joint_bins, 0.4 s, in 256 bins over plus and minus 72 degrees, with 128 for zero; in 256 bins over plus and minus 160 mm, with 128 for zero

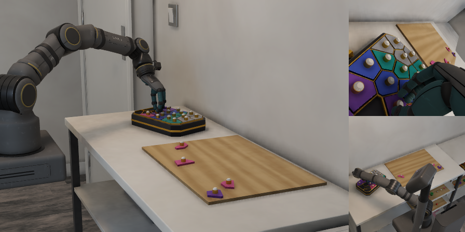R joints -44 55 -25 55 -15 83 109, 548 180 63, 0 0 -100, 19 -98 0, 15, tips 13 26 105, 18 52 106, 3 54 105. Torso joints 466. Base. Camera -118 -1612 513, 36 90 -24, 93 -38 -1

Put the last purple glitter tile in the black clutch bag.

128 112 124 150 124 118 124 55 128 128 128 128 128 128 128 128 128 128 128 128 128
